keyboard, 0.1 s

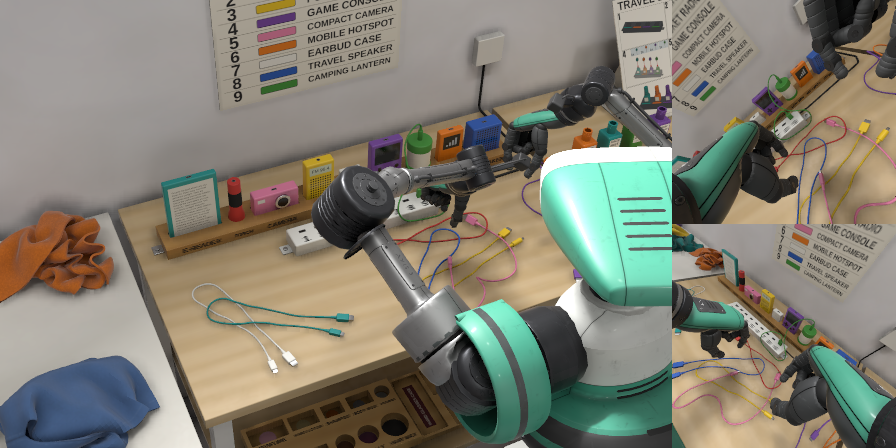R 359 1121 1397, -15 94 -30, -71 11 69, 14, tips 15 26 125, 15 67 126, 6 43 74, -10 40 66, -22 40 59. L 224 1187 1339, 0 100 0, 33 0 -95, 18, tips 15 -23 125, 16 -70 126, 6 -44 74, -10 -40 66, -21 -39 60. Base. Camera 1324, 0 67 74, 100 -1 0

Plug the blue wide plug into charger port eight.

R> a3 r2 s5 k2 q2 j1 x1 thumb 0 1 0 index 0 1 0 L> a5 f2 s10 q6 x5
